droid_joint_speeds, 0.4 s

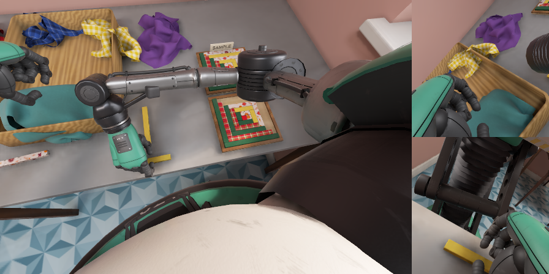R joints 61 14 -80 93 92 -101 -83, 281 20 18, -3 -19 -98, -97 24 -2, 9, tips 17 30 106, 18 64 108, 7 44 74, -10 40 66, -21 39 60. L joints 73 66 -67 124 68 -61 25, 467 153 174, 0 -1 -100, -83 56 -1, 9, tips 18 -29 107, 18 -64 108, 7 -43 74, -10 -41 66, -21 -39 60. Torso joints 245. Base. Head -27 61. Camera 108 -30 493, 32 -23 -92, -46 -89 6

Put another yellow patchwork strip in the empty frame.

[-0.04, -0.01, -0.03, -0.06, -0.05, 0.04, -0.05, 0.95, 0.001, 0.009, 0.000, 0.001, -0.009, -0.001, 0.000, 0.000, 0.000, 0.000, 0.000, 0.000, 0.000, 0.000, 0.000, 0.00, 0.00, 0.00, 0.00, 0.00, 0.00, 0.00, 0.90, 0.000, 0.000, 0.000, 0.000, 0.000, 0.000, 0.000, 0.000, 0.000, 0.000, 0.000, 0.000, 0.000, 0.000, 0.000, 0.000, 0.000, 0.000, 0.000, 0.00, 0.00]
